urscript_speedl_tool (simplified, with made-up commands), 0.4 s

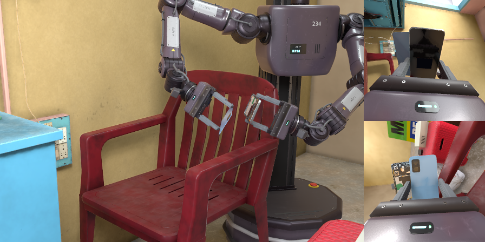R 130 317 1346, 73 45 -52, -48 87 7, 74. L 229 290 1330, -93 -37 5, 37 -93 4, 75. Camera 1056, 0 24 97, 100 0 0

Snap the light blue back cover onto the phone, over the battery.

right: speedl(in_tool([-0.021, -0.146, 0.085, 0.37, -0.14, -0.07]), a=5)
right: rq_move(103)
left: speedl(in_tool([0.000, 0.000, 0.000, 0.00, 0.00, 0.00]), a=5)
left: rq_move(104)
